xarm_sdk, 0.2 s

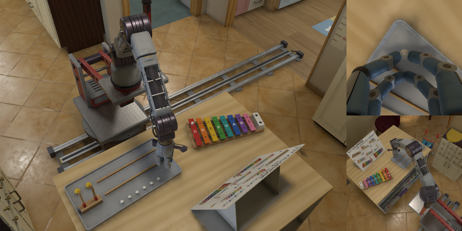R 894 -129 70, 1 0 -100, 66 -75 1, 8, tips 18 -11 146, 18 13 146, -18 5 146, -18 -5 145. Base. Camera 1509 -539 1204, -54 39 -75, 56 83 2
arm.set_servo_cartesian([893.6, -128.8, 70.2, 179.7, -0.5, 41.7])
arm.set_gripper_position(55)
arm.move_thumb(18.3, -11.4, 146.1)
arm.move_index(18.4, 12.8, 146.1)
arm.move_middle(-18.4, 5.5, 145.6)
arm.move_ring(-18.4, -5.5, 145.4)
base.move(0.0, 0.0, 0.0)

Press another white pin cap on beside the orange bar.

arm.set_servo_cartesian([879.7, -84.9, 89.2, 179.7, -0.5, 62.2])
arm.set_gripper_position(0)
arm.move_thumb(18.3, -1.9, 141.9)
arm.move_index(18.4, -2.2, 139.1)
arm.move_middle(-18.4, -8.5, 138.6)
arm.move_ring(-18.4, 8.5, 138.4)
